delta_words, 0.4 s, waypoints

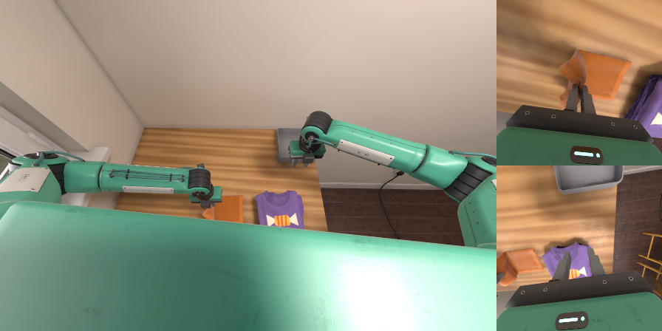R 196 637 372, 0 100 0, 100 0 3, 34. L -151 758 258, 1 100 1, 100 -1 3, 7. Base. Head 6 60. Camera 856, 0 87 50, 100 0 0

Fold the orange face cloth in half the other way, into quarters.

R right 0 L right 37 down 9 away 1 tipleft 7 close 1 B500500500
